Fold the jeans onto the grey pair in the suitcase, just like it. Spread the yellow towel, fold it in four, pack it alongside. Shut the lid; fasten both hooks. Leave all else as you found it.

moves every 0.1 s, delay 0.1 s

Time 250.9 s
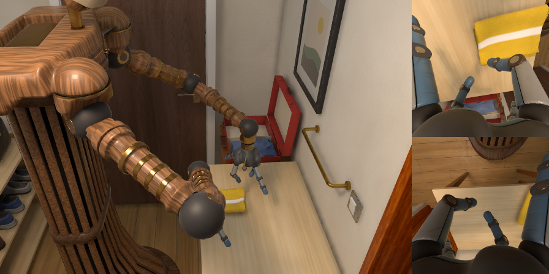C536 R490779484501600500572499569030t500475679i644500659m500525678r355500659e493661394 L542787566499600500416499446052t500535679i643500660m500464679r354500658e475702646

R501497466499510500500 L495503492499515501500
R500497467499511500500 L495504492499514501500
R500497467500511500500e476486477 L495505493499514502500e509495494
R500498467500510500500 L495506493499515502500e510494493
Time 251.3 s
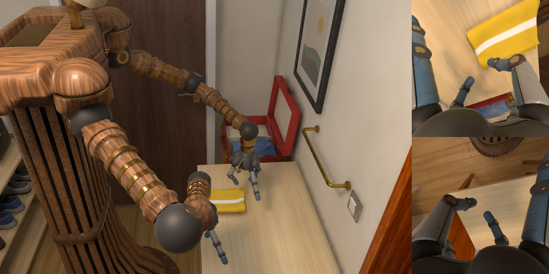C536 R491778469501600500582499557030t500475679i644500659m500525678r355500659e480657381 L540789562497600499406497467052t500535679i643500660m500464679r354500658e478701644

R501498468500510500500 L495506492499515501500e509496492
R501498471500510500500 L495506493499513501500
R500498475499509500500 L495505494499511501500
R499498481499506500500 L496504496500509501500
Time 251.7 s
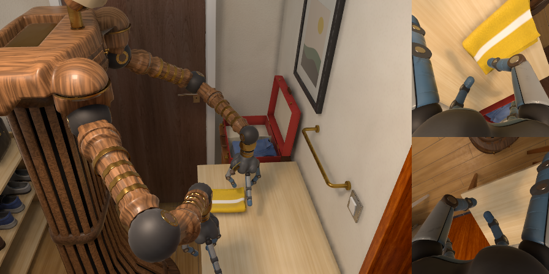C536 R492777455501600500590499543030t500475679i644500659m500525678r355500659e468651372 L538792559494600499401494488052t500535679i643500660m500464679r354500658e481699642

R499499488500504500500 L497502498500506501500
R500499495 L499501500
hold
R499499501
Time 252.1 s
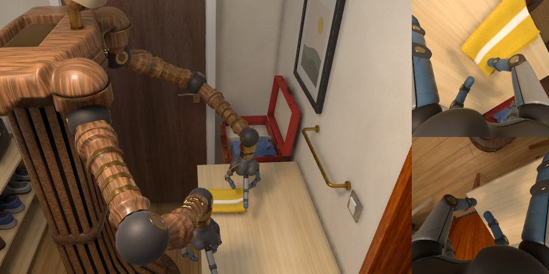C536 R492777450500600500592500538030t500475679i644500659m500525678r355500659e463649368 L537793558493600500400493496052t500535679i643500660m500464679r354500658e482699641

hold
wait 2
L498499502
R499499502
hold
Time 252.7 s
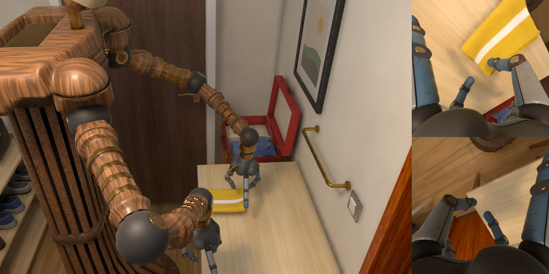C536 R492777450500600500592500539030t500475679i644500659m500525678r355500659e463649368 L537793558493600500400493495052t500535679i643500660m500464679r354500658e482699641

hold
hold
hold
L497499501 B501500500
L496499500 B503501500
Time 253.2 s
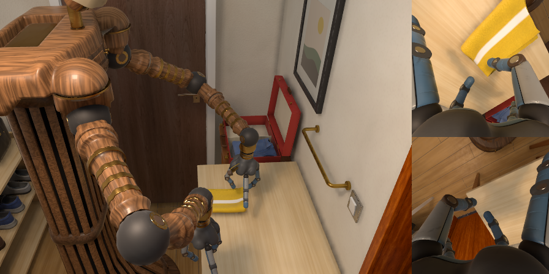C536 R492777450500600500592500539030t500475679i644500659m500525678r355500659e463649368 L537793558493600500400493495052t500535679i643500660m500464679r354500658e482699641

L495500499 B504501500
L494500499 B505502500
L492499499 B507502500
L491499498 B509503500
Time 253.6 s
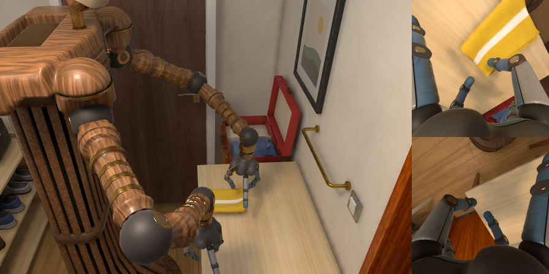C536 R494777451500600500592500539030t500475679i644500659m500525678r355500659e465649369 L537793558493600500400493495052t500535679i643500660m500464679r354500658e483700642

L490500497 B509503500
L489500497 B510503500
L487499497e500500501 B511503500
R498499501 L486499496 B512504500
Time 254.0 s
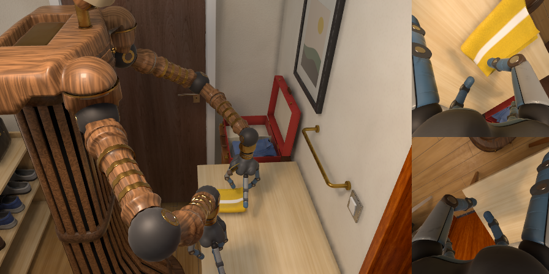C536 R498777453500600500592500539030t500475679i644500659m500525678r355500659e469649371 L537793558493600500400493495052t500535679i643500660m500464679r354500658e485701644

L486500496 B513504500
L485500496 B514504500
L485500496 B514504500
L484499496 B515505500
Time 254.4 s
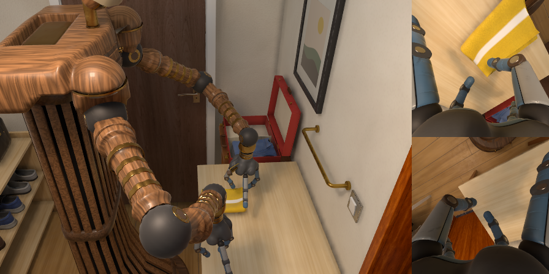C536 R504777455500600500592500539030t500475679i644500659m500525678r355500659e474649373 L536793558493600500400493495052t500535679i643500660m500464679r354500658e490702647

L483499496 B515505501
L484499495 B515505501
L484500495e499501499 B516505500
L483500495 B516505500
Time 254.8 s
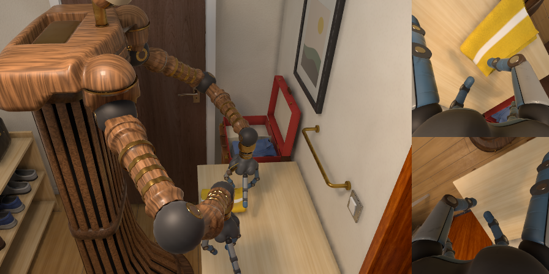C536 R511777458500600500592500539030t500475679i644500659m500525678r355500659e481649375 L536793558493600500400493495052t500535679i643500660m500464679r354500658e494704650

L484500495 B515505500
L484499495 B515504500
L483499496 B515504500
L484500496 B515505500
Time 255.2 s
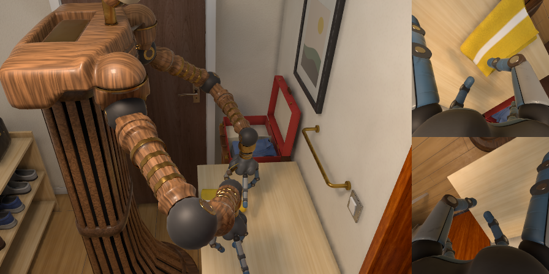C536 R517777460500600500592500539030t500475679i644500659m500525678r355500659e488649378 L536793558493600499400493495052t500535679i643500660m500464679r354500658e499705653

L485500496 B514505500
L486499497 B513504500
L487499497 B512503500
L487499496e501500498 B512503500
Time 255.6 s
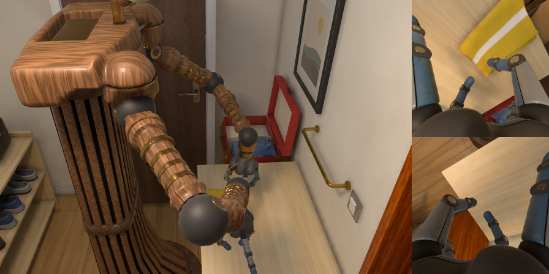C536 R523777462500600500592500539030t500475679i644500659m500525678r355500659e494649380 L536793559493600500400493495052t500535679i643500660m500464679r354500658e503707655

L488500496 B511503500
L490500497 B509503500
L491499498 B508503500
L491499499 B507503500
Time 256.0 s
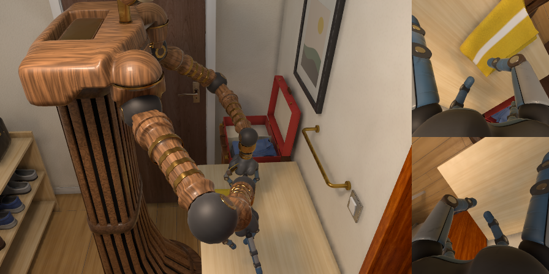C536 R528777464500600500592500539030t500475679i644500659m500525678r355500659e499649382 L536793558493600500400493495052t500535679i643500660m500464679r354500658e508708656

L493500499 B506502500
L495500499 B504501500
B503501500
L497499500
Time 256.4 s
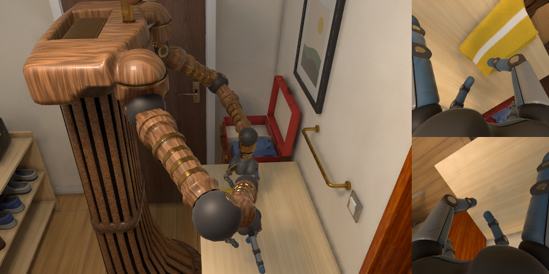C536 R530777465500600500592500539030t500475679i644500659m500525678r355500659e501649383 L536793558493600499400493495052t500535679i643500660m500464679r354500658e510708657

hold
hold
hold
hold
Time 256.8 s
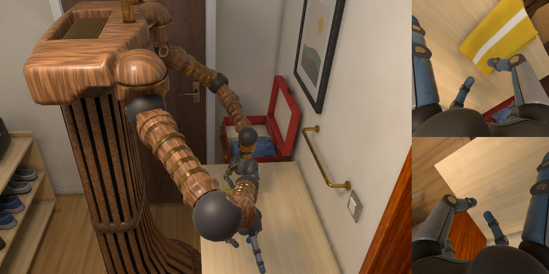C536 R530777465500600500592500539030t500475679i644500659m500525678r355500659e502649383 L536793558493600500400493495052t500535679i643500660m500464679r354500658e510709657

hold
L500506501
L500514500
L501522500
L502528500500500501500
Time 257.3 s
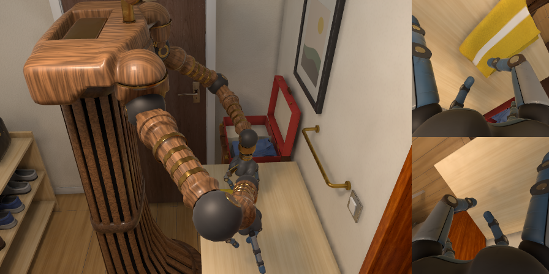C536 R530777465500600500592500539030t500475679i644500659m500525678r355500659e502649383 L536796558493600500400493495052t500535679i643500660m500464679r354500658e509710657

L502531499
L502529499e499507491
L501521500499500500500
L500513501
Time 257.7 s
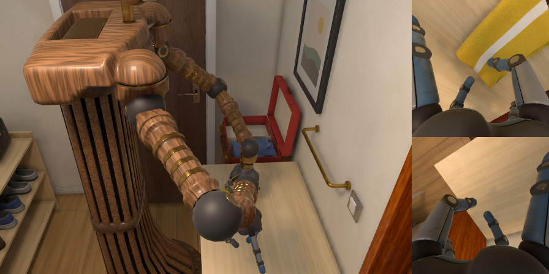C536 R530777465500600500592500539030t500475679i644500659m500525678r355500659e502649383 L538809558491600500400491495052t500535679i643500660m500464679r354500658e508714653

L499506501
hold
hold
hold
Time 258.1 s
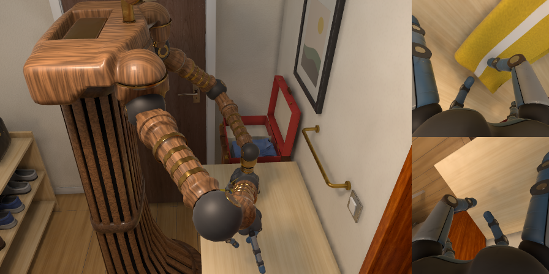C536 R530777465500600500592500539030t500475679i644500659m500525678r355500659e502649383 L538813558491600499401491495052t500535679i643500660m500464679r354500658e507715652

hold
L499501501
hold
L499501501
hold
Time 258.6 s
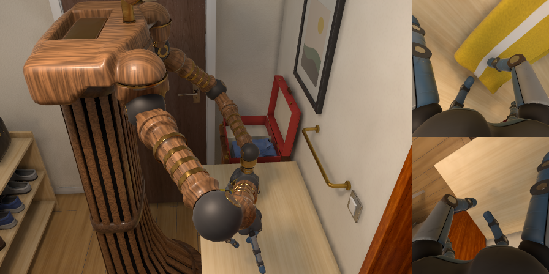C536 R530777465500600500592500539030t500475679i644500659m500525678r355500659e502649383 L538813558491600499400491495052t500535679i643500660m500464679r354500658e507715652

L499501501
hold
hold
L499501501
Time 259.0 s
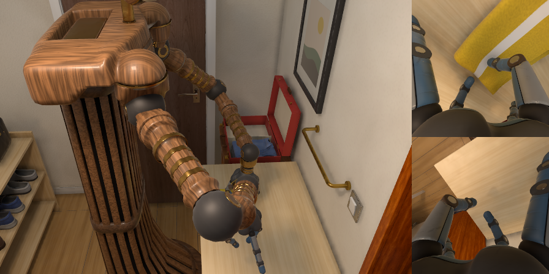C536 R530777465500600500592500539030t500475679i644500659m500525678r355500659e502649383 L538814558491600499401491495052t500535679i643500660m500464679r354500658e507715652

hold
hold
L498501500t500501500
hold
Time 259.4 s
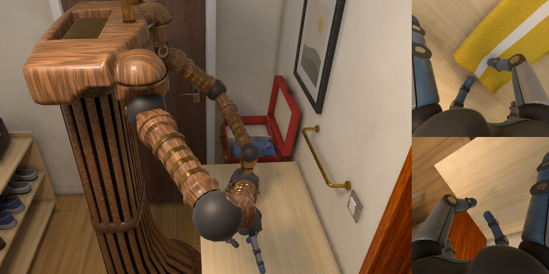C536 R530777465500600500592500539030t500475679i644500659m500525678r355500659e502649383 L538814558491600499401491495052t500535679i643500660m500464679r354500658e507715652

L499501501
hold
L499501501
hold
hold
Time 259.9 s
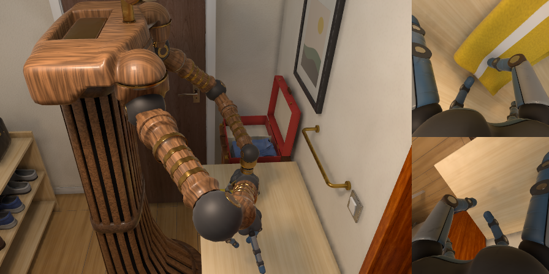C536 R530777465500600500592500539030t500475679i644500659m500525678r355500659e502649383 L538815558491600499401491495052t500536679i643500660m500464679r354500658e507715651

hold
L498500501t500496500i503500497m500504500
L497500501
L497500501t500496500m500505500
L498500501t500496500m500505500
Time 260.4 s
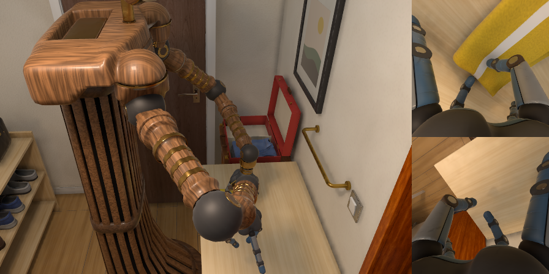C536 R530777465500600500592500539030t500475679i644500659m500525678r355500659e502649383 L537815558491600499401491495046t500533679i642500661m500467679r354500658e507716652

L497501501t500496500m500505500
Lt500495500m500505500
L497501501t500495500m500505500
L497502501t500495500m500505500
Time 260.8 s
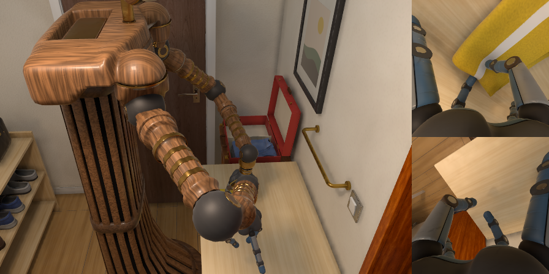C536 R530777465500600500592500539030t500475679i644500659m500525678r355500659e502649383 L536815558491600499401491495036t500528679i642500661m500472679r354500658e506716652

Lt500495500m500505500
L498502501t500495500m500506500
L498502501t500500499m500506500
L498502501t500501499m500506499
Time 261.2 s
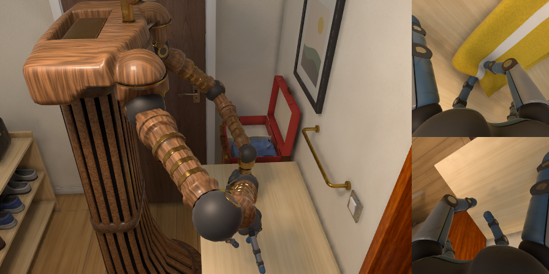C536 R530777465500600500592500539030t500475679i644500659m500525678r355500659e502649383 L535815558491600499401491495027t500524679i642500661m500477680r354500658e506716652

L498502501m500507499
L497502501m500507499
Lt500502501m500506499
L496502501m500507499
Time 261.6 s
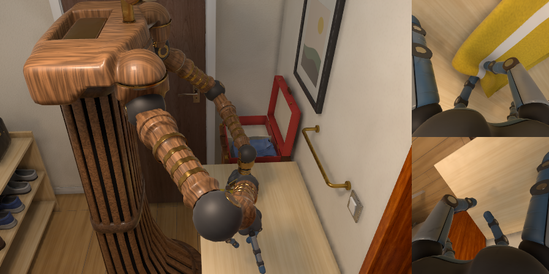C536 R530777465500600500592500539030t500475679i644500659m500525678r355500659e502649383 L535816558491600499401491495022t500524678i642500661m500483680r354500658e506716652

Lm500507499
L496502500t500501501m500503499
L496502500t500492497i502500498m500514492r503500503
Lt500484492i498500501m500525483r508500506
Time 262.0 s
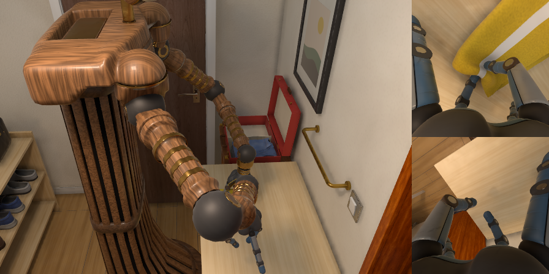C536 R530777465500600500592500539030t500475679i644500659m500525678r355500659e502649383 L534816558491600499401491495019t500524678i642500661m500486680r354500658e505716652

Lt500479489i495500504m500532477
L499501501i494500505r508500506
L499501501i495500504m501525482r508500506
L499502501t500483490i496500503r508500505
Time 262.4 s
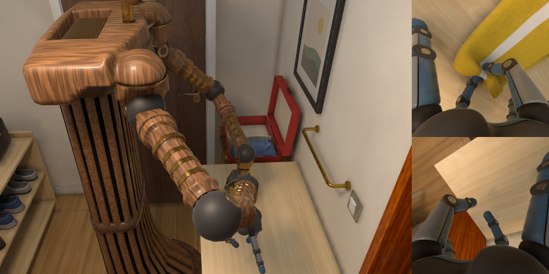C536 R530777465500600500592500539030t500475679i644500659m500525678r355500659e502649383 L534816558491600499401491495008t500520677i634500668m499493676r363500665e505717652

Lr508500505
Li498500502r508500505
Lr508500505
L499502501r509500505
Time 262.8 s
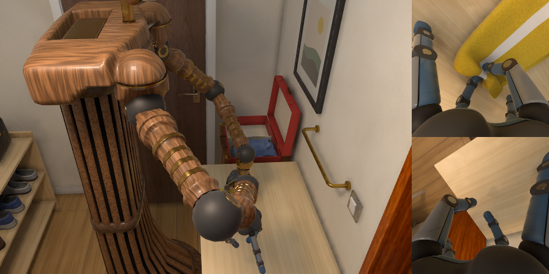C536 R530777465500600500592500539030t500475679i644500659m500525678r355500659e502649383 L533816558491600499401491495008t500520677i629500671m499493676r374500671e505717652

Li497500502r509500504
Li495500503r507500503
Li496500502
hold
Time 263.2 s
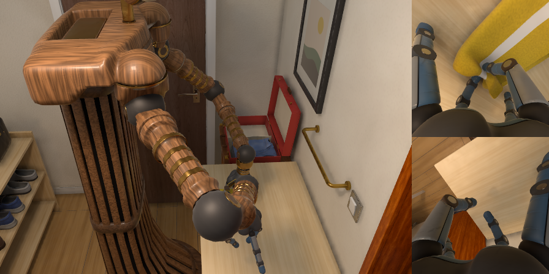C536 R530777465500600500592500539030t500475679i644500659m500525678r355500659e502649383 L533816558491600499401491495008t500520677i626500673m499493676r383500676e505717652

Li498500501
L499500501i496500502
L499496501
L498490501
L497484500i497500501
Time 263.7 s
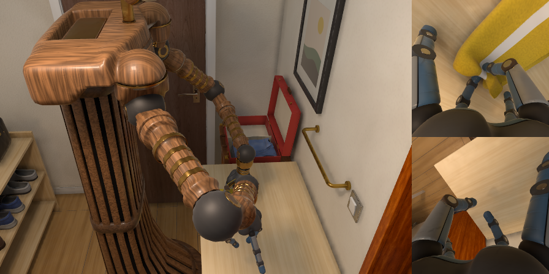C536 R530777465500600500592500539030t500475679i644500659m500525678r355500659e502649383 L533815558491600499401491495008t500520677i622500675m499493676r384500677e505716652

L497481500
L497480501i497500501
L498482501i497500501
L499488501
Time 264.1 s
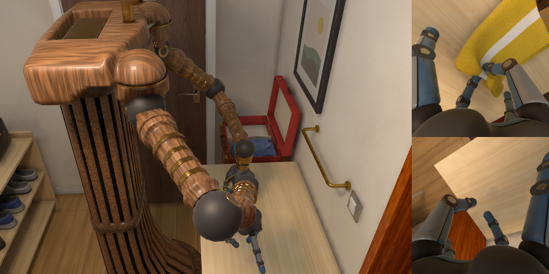C536 R530777465500600500592500539030t500475679i644500659m500525678r355500659e502649383 L533807557491600499400491495007t500520677i618500676m499493676r384500677e505715655

L499494501
hold
hold
hold
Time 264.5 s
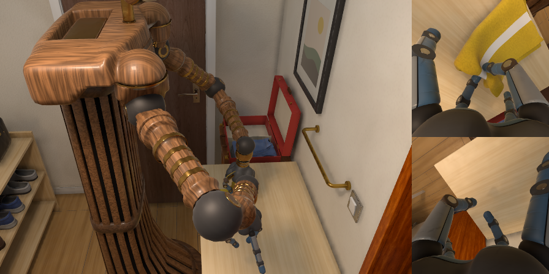C536 R530777465500600500592500539030t500475679i644500659m500525678r355500659e502649383 L533804558491600499400491495007t500520677i616500677m499493676r384500677e506714655

hold
L497493501500500499500
L495486501e504494503
L493480501500500498500
L492475501501501497500
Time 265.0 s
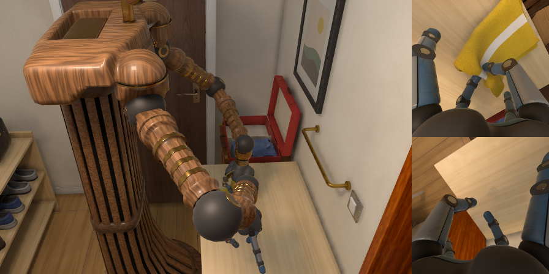C536 R530777465500600500592500539030t500475679i644500659m500525678r355500659e502649383 L532801558492600499400492495007t500520677i616500677m499493676r384500677e506713656

L492473502501501497500
L492474501500500497500
L493481501500500498500
L495488501501500499500
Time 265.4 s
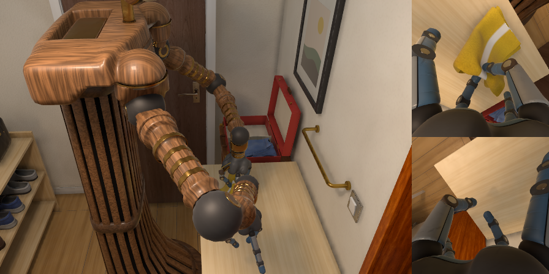C536 R530777465500600500592500539030t500475679i644500659m500525678r355500659e502649383 L529790558497600500400497496007t500520677i616500677m499493676r384500677e507710659

L498494501
hold
hold
hold
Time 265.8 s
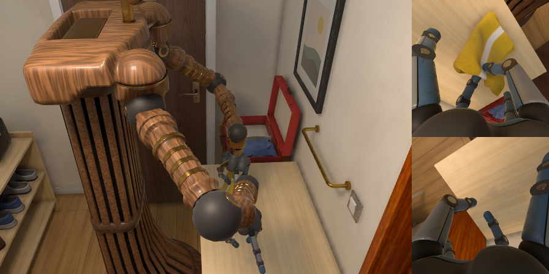C536 R530777465500600500592500539030t500475679i644500659m500525678r355500659e502649383 L528787558498600501400498496007t500520676i616500677m499493676r384500677e507709659

hold
L499490502499500499500
L500480504e504492506
L501470508500500498500e506487509
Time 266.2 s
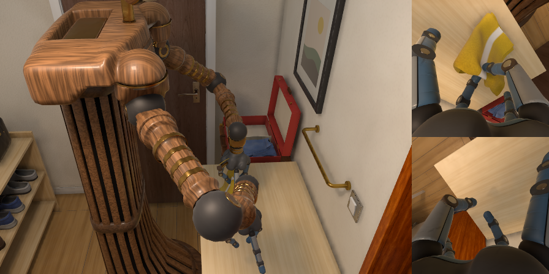C536 R530777465500600500592500539030t500475679i644500659m500525678r355500659e502649383 L528784558499600500400499496007t500520676i616500677m499493676r384500677e507709660

L501464512500500498500e505485511
L503463518500499498500e501484516
L504466523500500498500e497483520
L505472529500500498500e493481525
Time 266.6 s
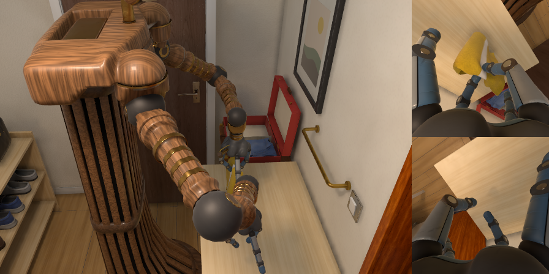C536 R530777465500600500592500539030t500475679i644500659m500525678r355500659e502649383 L530769564502600500400502495007t500520676i616500677m499492676r384500677e508703666

L506478534
L508483538500500499500
L508486539
L507490540501500499500
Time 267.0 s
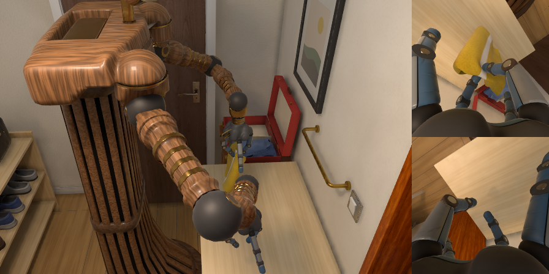C536 R530777465500600500592500539030t500475679i644500659m500525678r355500659e502649383 L533760579504600499400504496007t500520676i616500677m499492676r384500677e502694678

L507493541e477479528
L506495542501500499500e474479527
L506496542e472482525
L506498541500499499500e471484522
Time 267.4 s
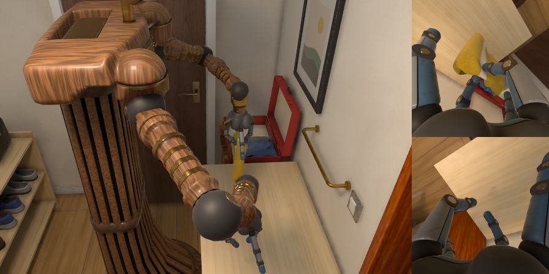C536 R530777465500600500592500539030t500475679i644500659m500525678r355500659e502649383 L537757598506600500400506496007t500520676i616500677m499492676r384500677e491686691

L507498542e471484521
L506498542500500499500e472484518
L506498541e473484516
L505498541501500499500e474485514
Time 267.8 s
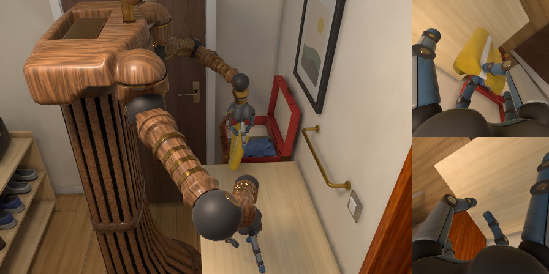C536 R530777465500600500592500539030t500475679i644500659m500525678r355500659e502649383 L540756616507600499400507496007t500520676i616500677m499492676r384500677e477679701

L505498542e474486513
L504499541500500498500e473487511
L503499542e474487509
L502499542m501526481e476488508
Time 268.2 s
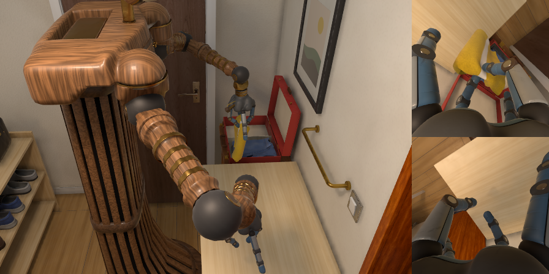C536 R530777465500600500592500539030t500475679i644500659m500525678r355500659e502649383 L543756635508600500400508496007t500520676i616500677m499492676r384500677e464672707

L501498541501499499500e477488507
L500499541e478489506
L500500542500500499500e478490505
L499500542500500499500e478491504
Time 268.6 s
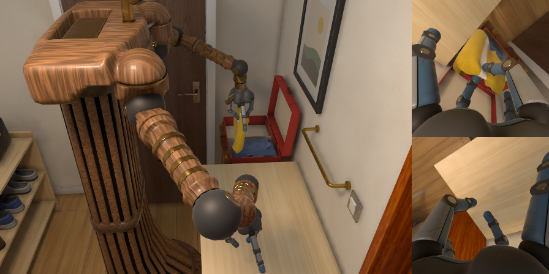C536 R530777465500600500592500539030t500475679i644500659m500525678r355500659e502649383 L544756653509600500401509495007t500520676i616500677m499493676r384500677e453667710

L499500541e481492503
L499500541501500498500e483493502
L498501541e483493502
L499501541
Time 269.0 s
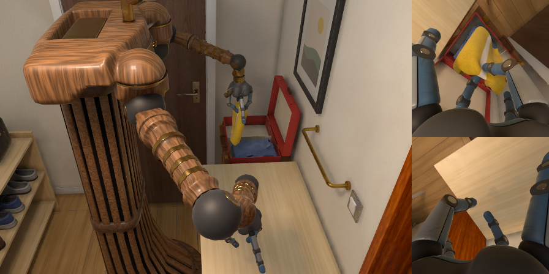C536 R530777465500600500592500539030t500475679i644500659m500525678r355500659e502649383 L544756672511599500401511496007t500520676i616500677m499493676r384500677e443663711

L499501541
L498502541500499499500
L498502541501499498500e490497500
L497503541501500498500e493497500
